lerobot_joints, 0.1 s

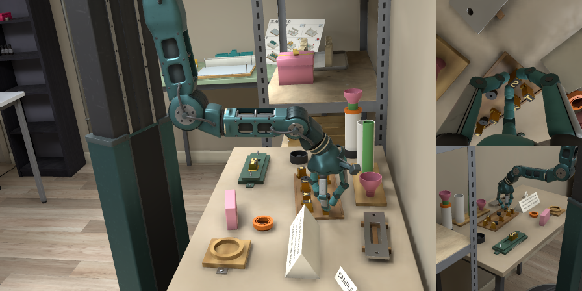R joints -30 -2 89 11 -46 163, 384 192 40, 3 3 -100, -75 -66 -4, 18, tips 0 -8 153, 20 11 153, -18 11 152. Torso joints 827. Base. Camera 850 -805 647, -59 72 -36, 79 60 -10
{"j1.pos": -29.6, "j2.pos": -2.1, "j3.pos": 88.7, "j4.pos": 11.4, "j5.pos": -45.6, "j6.pos": 163.1, "grip.pos": 12, "thumb_x.pos": 0.0, "thumb_y.pos": -8.4, "thumb_z.pos": 152.8, "index_x.pos": 19.8, "index_y.pos": 11.4, "index_z.pos": 152.9, "middle_x.pos": -18.4, "middle_y.pos": 10.6, "middle_z.pos": 152.3, "t1.pos": 826.5, "forward.pos": 0.0, "left.pos": 0.0, "turn_left.pos": 0.0}

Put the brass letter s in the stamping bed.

{"j1.pos": -29.5, "j2.pos": -2.1, "j3.pos": 88.7, "j4.pos": 11.4, "j5.pos": -45.6, "j6.pos": 163.1, "grip.pos": 8, "thumb_x.pos": 0.0, "thumb_y.pos": -6.4, "thumb_z.pos": 150.8, "index_x.pos": 14.8, "index_y.pos": 8.4, "index_z.pos": 150.9, "middle_x.pos": -14.4, "middle_y.pos": 8.6, "middle_z.pos": 150.3, "t1.pos": 826.5, "forward.pos": 0.0, "left.pos": 0.0, "turn_left.pos": 0.0}
